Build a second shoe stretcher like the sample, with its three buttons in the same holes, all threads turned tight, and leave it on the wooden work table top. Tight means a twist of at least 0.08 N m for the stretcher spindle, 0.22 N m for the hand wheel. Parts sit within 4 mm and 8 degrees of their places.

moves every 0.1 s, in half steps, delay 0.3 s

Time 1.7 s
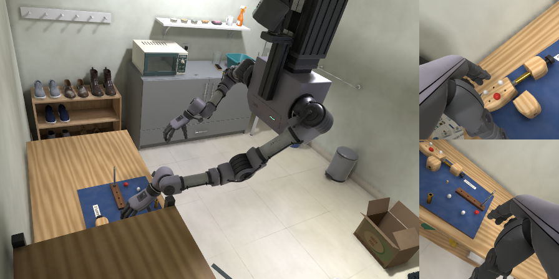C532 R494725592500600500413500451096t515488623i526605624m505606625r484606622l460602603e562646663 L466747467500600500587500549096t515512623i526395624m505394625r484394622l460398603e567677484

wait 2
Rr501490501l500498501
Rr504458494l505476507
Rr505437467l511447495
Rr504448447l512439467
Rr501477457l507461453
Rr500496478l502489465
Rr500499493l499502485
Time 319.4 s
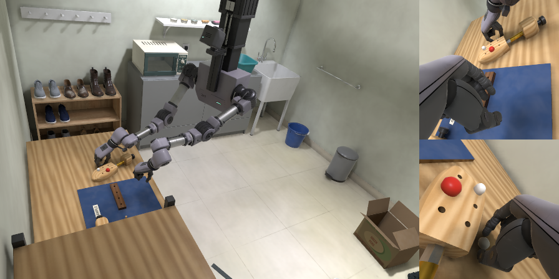C532 R388794595484598509428495431010t515529624i522565625m505544574r489541567l473538560e469736665 L460762541501600500593499462029t515475624i522431625m505431625r489460566l473462560e530706591

Rt500503500i500496500
Rt500503500i500496500
Rt500503500i500496500
Rt500503500i500496500
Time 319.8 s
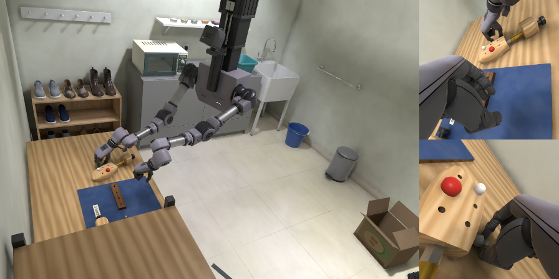C532 R388794595484598509428495431005t516532624i522561625m505544574r489541567l473538560e469736665 L460762541501600500593499462029t515475624i522431625m505431625r489460566l473462560e530706591

Rt500503500i500496500
Rt500503500i500496500
Rt499503500i499496500
Rt500502500i500497500
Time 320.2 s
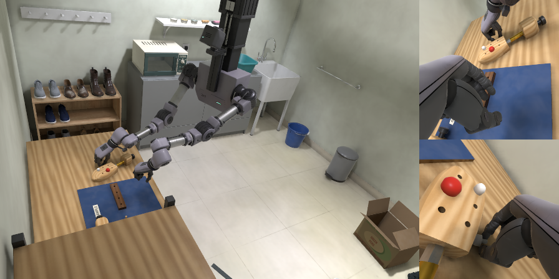C532 R388794595484598509428495431000t516536624i521556625m505544574r489541567l473538560e469736665 L460762541501600500593499462029t515475624i522431625m505431625r489460566l473462560e530706591

Rt500503499i499496498m500500499r500500499
Rt501507497i499492496m500500497r500500497l500500498
Rt501509497i499491496
Rt501508497m500500497r500500497l500500497
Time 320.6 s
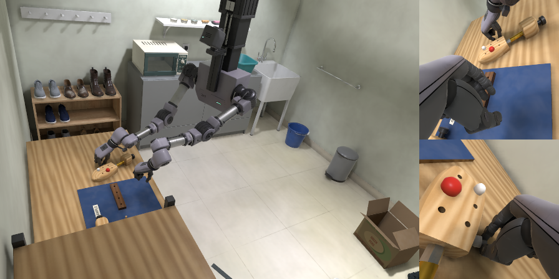C532 R388794595484598509428495431000t515537624i521554626m505544574r489541566l473538560e469736665 L460762541501600500593499462029t515475624i522431625m505431625r489460566l473462560e530706591

Rt501506498m500500497r500500497
Rt500497502i500503502m500500503r500499503l500500502
Rt500500502i500500502
Rt500501501
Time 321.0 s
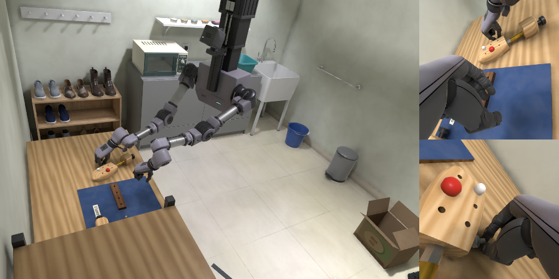C532 R388794595484598509428495431000t515540623i521550624m505544570r489541563l473538557e469736665 L460762541501600500593499462029t515475624i522431625m505431625r489460566l473462560e530706591

Rt501505500
Rt501505498i500495498r500501499
Rt501509497i499490496m500500497r500500497l500500498
Rt501506498i500493498
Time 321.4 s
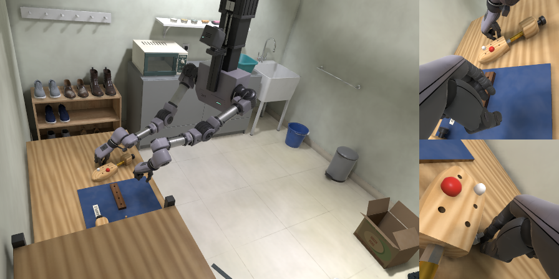C532 R388794595484598509428495431000t515540625i521551626m505544574r489540566l473538559e469736665 L460762541501600500593499462029t515475624i522431625m505431625r489460566l473462560e530706591

Rt501504499i500495499m500500497r500500497l500500497
R498500501499500498500m500500497r500500497
R492500503492504493500m500500497r500501498l500500498
R484500505486508488500t501504499i500498499m500500498l500501499
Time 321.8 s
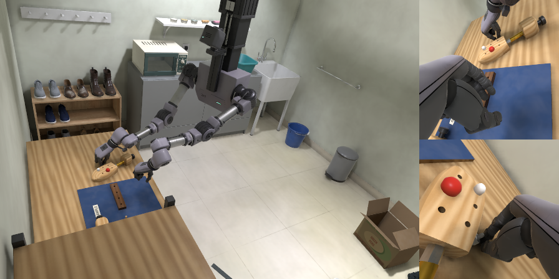C532 R388794595484598509428495431000t514541624i521550626m505544571r489540563l473538557e469736665 L460762541501600500593499462029t515475624i522431625m505431625r489460566l473462560e530706591

R479498506482512486500t501504499i500499500m500500501r500501501l500500501
R478498504478514484500t501503499i500501500m500500503r500500502l500500502
R482500496477516483500m500500504r500500503l500499502
R484502489477514483500t501504499l500500502
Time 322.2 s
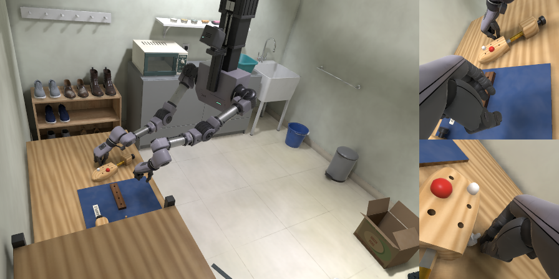C532 R385794595492600500424494435000t514539625i521548625m505544569r489541561l473538556e466736666 L459762541501600500593499462029t515475624i522431625m505431625r489460566l473462560e530706591

R488502484477514483500
R486500485477516483500t501504499r500500501
R487502487477514483500t501503499i500502500m500500501
R492502486477514483500
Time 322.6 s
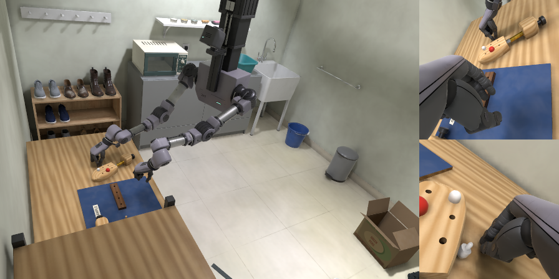C532 R382794593504598482416494446000t514539625i521549625m505544573r489541564l473538558e461734667 L460762541501600500593499462029t515475624i522431625m505431625r489460566l473462560e530707591

R506504485478514481500r500499501
R519504485479514483500t501504499i500501500
R525506486479512486500
R521506491484510489500
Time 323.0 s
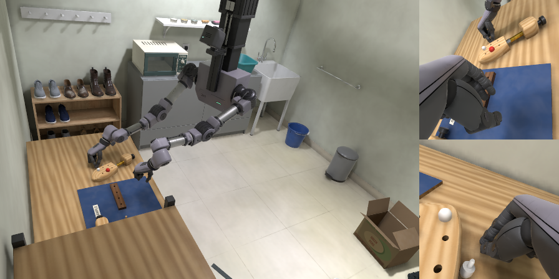C532 R382794589515592465410498456000t514539625i521549625m505544574r489540565l473538559e458731667 L459762541501600500593499462029t515475624i522431625m505431625r489460566l473462560e530706591

R514504495492506493500
hold
Rt500503499i500502500
Rt500502499
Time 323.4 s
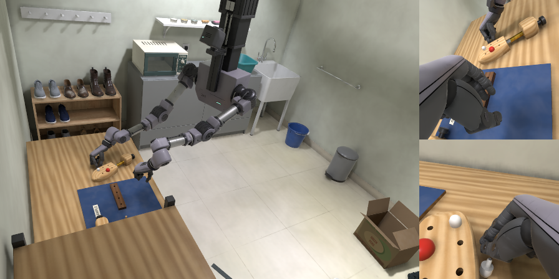C532 R386794586519586453407500463000t514540625i521549625m505544574r489540566l473538559e460734669 L459762541501600500593499462029t515475624i522431625m505431625r489460566l473462560e530706591

hold
Rt501504499i500500499
Rt501507498i500497499m500500499r500501498l500500499
Rm500500497r500500497l500500498
Rt501503499i500501500r500500497
R501504502m500500499r500500499
Rt501503499l500500501
Rt500504499i500500499r500500501l500500501
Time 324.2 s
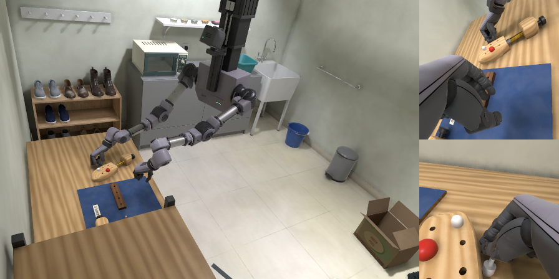C532 R386794586519586453407501463000t513540624i521548625m505544572r489540564l473538557e461735669 L459762541501600500593499462029t515475624i522431625m505431625r489460566l473462560e530706591

Rt501507498i500498499r500501500l500501500
Rt501506498m500500499r500501499l500500499
Rt500505498i500500499
Rt500502499i500503500
Rr500499501
Ri500502500m500500501
Rt500505498i500499499
Rt501508497i500496498m500500498r500501498l500500499
Rt501507497i500497498m500500497r500500497l500500498
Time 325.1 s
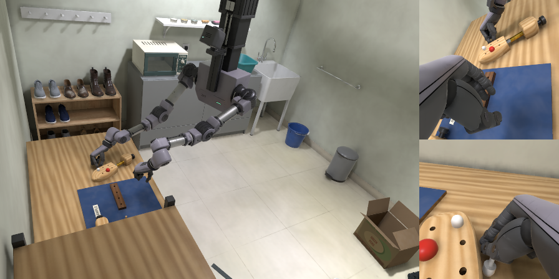C532 R386794586519586453407501463000t514540624i521549625m505544571r489540563l473538557e461735669 L459762541501600500593499462029t515475624i522431625m505431625r489460566l473462560e530706591

Rt500503499i500502500m500500497r500500497
Ri500502500r500500499l500501499
Rt500503499i500502500
R504502505i500502500
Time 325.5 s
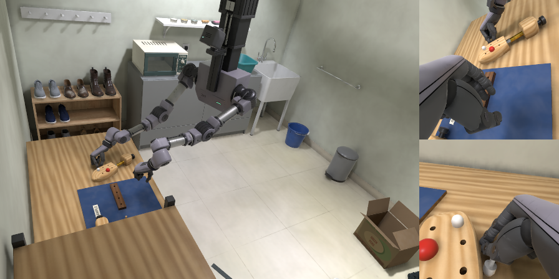C532 R386794586519586453407501463000t513540623i520548625m505544568r489540561l473538555e461735669 L459762541501600500593499462029t515475624i522431625m505431625r489460566l473462560e530706591

R509502511i500502500
R511502514i500502500
R514502515i500502500
R513502513t500504498i500500499
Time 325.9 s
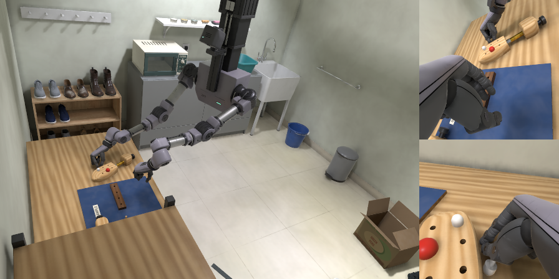C532 R387794587519586453407501463000t513540623i520548625m505544568r489541561l473539555e461736670 L459762541501600500593499462029t515475624i522431625m505431625r489460566l473462560e530706591

R513502513t500502499i500502500
R511502514i500502500
R511502514
R510502513
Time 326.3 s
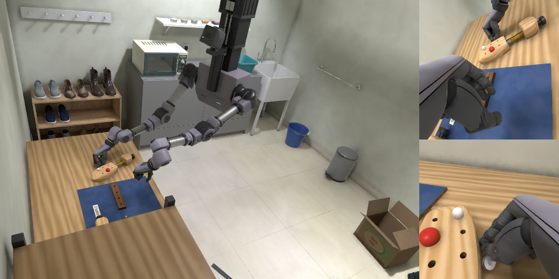C532 R389794590519586453407501463000t512540623i520548625m505544568r489541561l473539555e464740674 L459762541501600500593499462029t515475624i522431625m505431625r489460566l473462560e530706591

R510502513
R513502513t501506497i500498498
R513502513t500502499i500502500m500500499r500501499l500500499
R513502513i500503500
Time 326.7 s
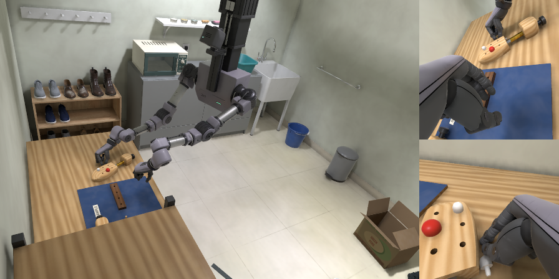C532 R391794592519586453407501463000t512540623i520548625m505544568r489541561l473539555e467743677 L459762541501600500593499462029t515475624i522431625m505431625r489460566l473462560e530706591

R513502513i500503500l500499500
R513502513i500503500m500500501l500500501
R513502513i500503500m500500501r500499501
R511502511t501506498i500499498
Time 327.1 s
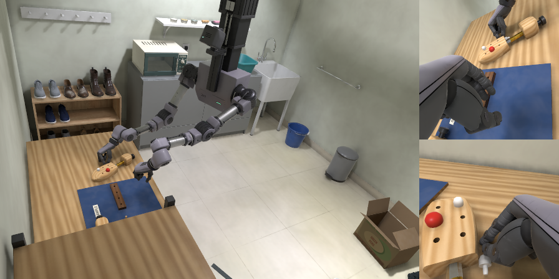C532 R394794595519586453407500463000t512540622i520548625m505544567r488542560l473539554e469745680 L459762541501600500593499462029t515475624i522431625m505431625r489460566l473462560e530706591

R511502511t501507497i500497497m500501498r500500498l500501498
R511500511t501504498i500498498m500500497
R511500514t501500500i500501500m500500497
R507500510t501498501i500501501m500500499
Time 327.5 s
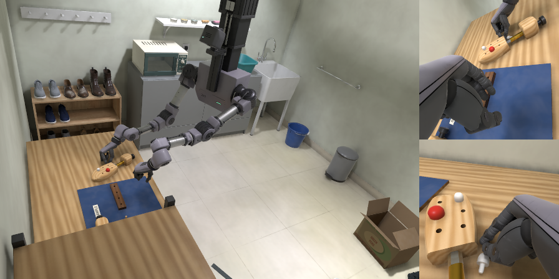C532 R396795598519586453407501463000t512542621i521550625m505544568r488541560l473539555e472747684 L459762541501600500593499462029t515475624i522431625m505431625r489460566l473462560e530706591

Rm500500501r500500501l500499501
Rt500500501m500500502r500500502
Rm500500502
Rt501505499i500495498
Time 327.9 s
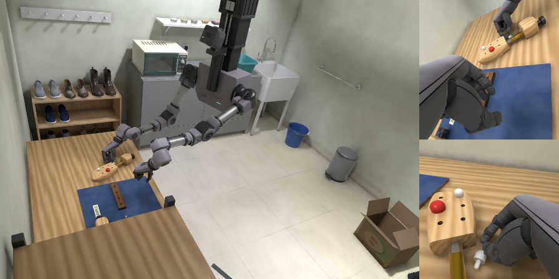C532 R398795600519586453407501463000t513541622i521552625m505544565r488542558l472539553e473749686 L460762541501600500593499462029t515475624i522431625m505431625r489460566l473462560e530706591

R494490502500498503500t501507498i499493497m500500499r500500499l500501499
R486472501499496508500m500500497r500501497l500501498
R484462502498490514500t501499500i500501500
R494468502499482518500t501499500i500501500m500501500r500500499l500499500
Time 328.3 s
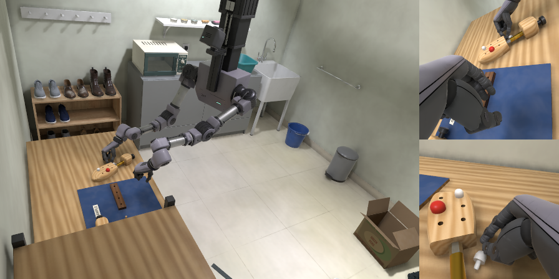C532 R398794600519586453407500463000t512543622i521550625m505544567r488542560l473539554e473749686 L460762541501600500593499462029t515475624i522431625m505431625r489460566l473462560e530706591

R501474502499478521500m500500502r500499502l500499501
R504476502497478522500i500499500m500500503l500499502
R506476501498478524500t501505499i499494498
R509480498498478524500t500493501i500503501m500499508r500499507l500499506
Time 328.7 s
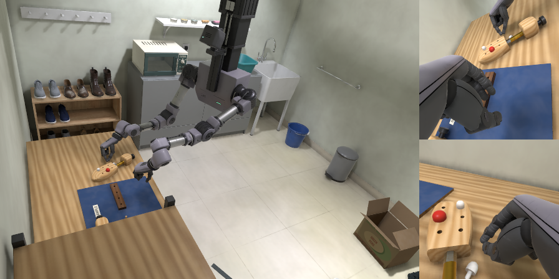C532 R396787601513588454413488452000t512542622i521552625m505544566r488542558l473539553e472749689 L460762541501600500593499462029t515475624i522431625m505431625r489460566l473462560e530706591

R513486497497478522500t500494501
R515488496497478522500
R515488496497478522500t501497501i500500501
R516488498497478522500t501499501
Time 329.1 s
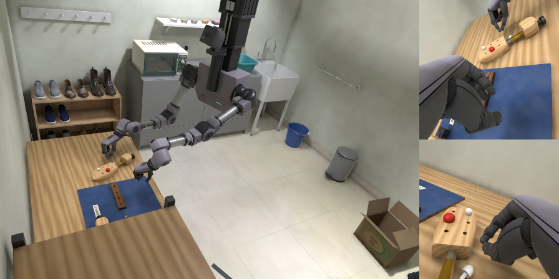C532 R397782600504589454426472439000t512538623i521553626m505543573r489540564l473538558e473751692 L460762541501600500593499462029t515475624i522431625m505431625r489460566l473462560e530706591

R516488498499480521500i500497500
R513492497498482517500t501502500
R508494497499488511500i500498499
Rt501503500
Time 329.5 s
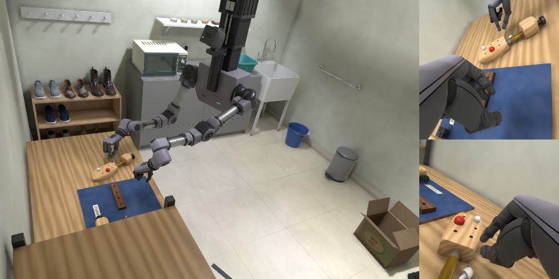C532 R400779600496588453443459428000t513536624i521553626m505543574r489540566l473538559e474752695 L460762541501600500593499462029t515475624i522431625m505431625r489460566l473462560e530706591

Ri500499500
Rt501502501
Rt501503501
Rt501504500i500498499
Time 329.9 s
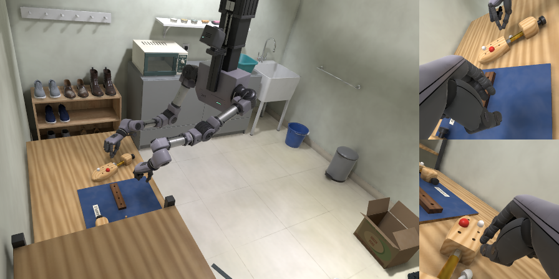C532 R401779599494588452449456426000t514538624i521551626m505543574r489540566l473538559e474752696 L460762541501600500593499462029t515475624i522431625m505431625r489460566l473462560e530706591

Rt500502500i500499500
Rt515509498i501516503m500500508r500499502
Rt536522489i505549500m500514534r500500519l500499508
Rt546535475i508576483m500559550r498530550l499509531
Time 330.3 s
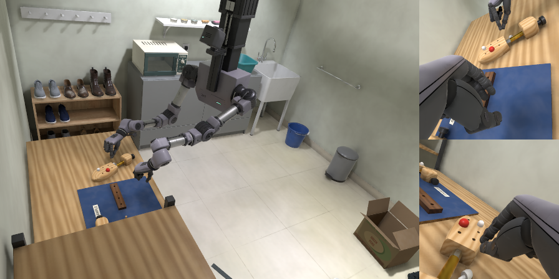C532 R401779599494588452449456426000t515540625i521551626m505543574r489540566l473538559e474752696 L460762541501600500593499462029t515475624i522431625m505431625r489460566l473462560e530706591

Rt533544463i507570472m500602523r494582544l491547544
Rt504545460m500591496r491600512l483581519
Rt495529473r493576482l485571497
Rt497511488i500504497m500513490l492538484
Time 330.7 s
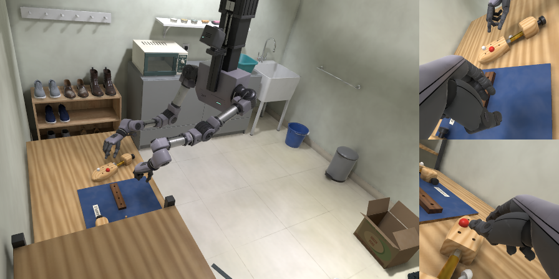C532 R401779599494588452449456426022t563573602i528623615m505598627r487568616l472547592e474752696 L460762541501600500593499462029t515475624i522431625m505431625r489460566l473462560e530706591

Rt498498502i499488511m500493505r499506494
Rt496485510i495458526m500452519r503473517l502492506
Rt486472512i492426524m500409498r507422514l509458514
Rt475460506i493427512m500411467r508403477l515426493
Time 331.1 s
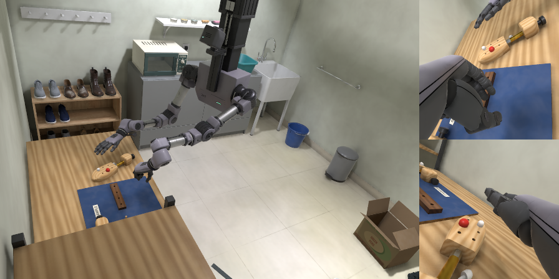C532 R401779599494588452449456426026t561600577i530637604m505646609r480643599l457618590e474752696 L460762541501600500593499462029t515475624i522431625m505431625r489460566l473462560e530706591

Rt467456496m500446450r505429450l513434465
Rt475469494r502472458l507463459
Rt486484497i500495498r500496483
Rt492497494i500498499m500500496r500500494
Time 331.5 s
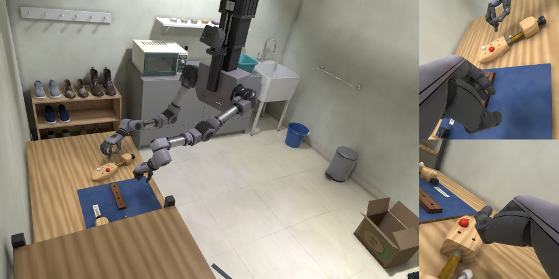C532 R401779599494588452449456426000t536561587i521556627m505546589r489543587l472546586e474752696 L460762541501600500593499462029t515475624i522431625m505431625r489460566l473462560e530706591

R501502502500496500500t497499497r500501495l500500496
R502506503497488502500i500496499
R503510508494478505500t499498499i500497499
R503512510490470507500i500499500
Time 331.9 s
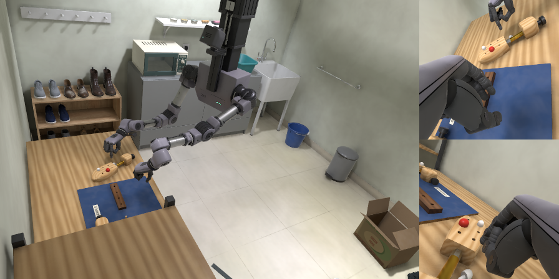C532 R401779599495588452450456425000t522546581i520548625m505544575r489540568l473537561e474752696 L460762541501600500593499462029t515475624i522431625m505431625r489460566l473462560e530706591

R503514510489466509500i500501500
R503514510489464509500
R503514508490464507500
R502514506492470506500
